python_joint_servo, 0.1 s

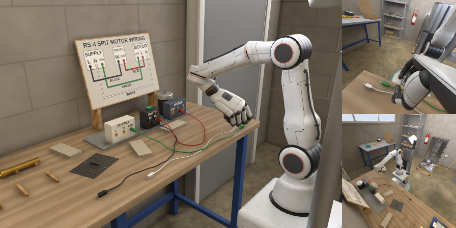R joints 4 8 108 -69 127 140, 403 -165 894, 1 -42 -91, -100 -4 0, 10, tips 25 44 155, 25 89 157, 9 62 105, -14 57 94, -30 56 85. Torso joints 327. Base. Camera -216 930 1407, 64 -68 -36, -73 -68 -1
arm.servo_j([0.070, 0.132, 1.881, -1.202, 2.215, 2.449])
arm.gripper.move(0.010)
arm.move_thumb(0.025, 0.044, 0.155)
arm.move_index(0.025, 0.089, 0.157)
arm.move_middle(0.009, 0.062, 0.105)
arm.move_ring(-0.014, 0.057, 0.094)
arm.move_little(-0.030, 0.056, 0.085)
torso.move(0.327)
base.move(0.000, 0.000, 0.000)

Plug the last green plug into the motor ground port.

arm.servo_j([0.096, 0.144, 1.870, -1.197, 2.215, 2.457])
arm.gripper.move(0.009)
arm.move_middle(0.009, 0.061, 0.105)
arm.move_ring(-0.014, 0.057, 0.093)
arm.move_little(-0.030, 0.055, 0.084)
